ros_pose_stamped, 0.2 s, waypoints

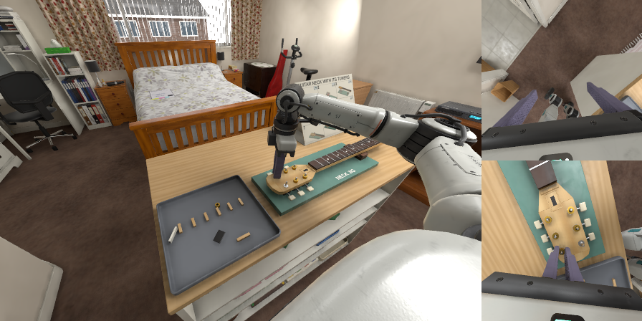R 440 -388 65, 0 0 -100, -82 57 0, 15. L 439 322 202, -1 0 -100, 74 -68 0, 128. Base. Camera 142 -46 465, 66 -42 -62, -54 -84 0
right_pose: {position: {x: 0.4405, y: -0.3882, z: 0.0650}, orientation: {x: -0.466, y: 0.885, z: 0.000, w: 0.000}}
right_gripper: {position: 0.0146}
left_pose: {position: {x: 0.4394, y: 0.3218, z: 0.2016}, orientation: {x: -0.915, y: -0.403, z: 0.003, w: 0.001}}
left_gripper: {position: 0.1280}
base: {forward: 0.0000, left: 0.0000, turn_left: 0.000}

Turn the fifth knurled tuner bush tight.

right_pose: {position: {x: 0.4407, y: -0.3883, z: 0.0651}, orientation: {x: -0.403, y: 0.915, z: 0.000, w: 0.000}}
right_gripper: {position: 0.0296}
